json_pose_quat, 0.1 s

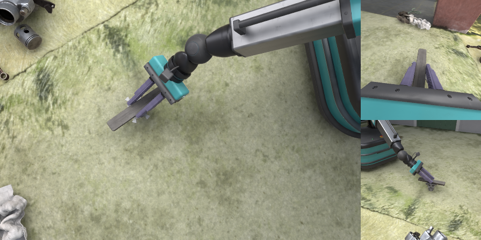R 826 37 95, 73 35 -59, 44 -90 0, 34. Camera 721 168 955, -2 -8 -100, -99 17 0
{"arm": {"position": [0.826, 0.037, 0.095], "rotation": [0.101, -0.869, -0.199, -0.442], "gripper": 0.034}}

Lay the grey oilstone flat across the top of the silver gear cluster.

{"arm": {"position": [0.827, 0.037, 0.094], "gripper": 0.070}}
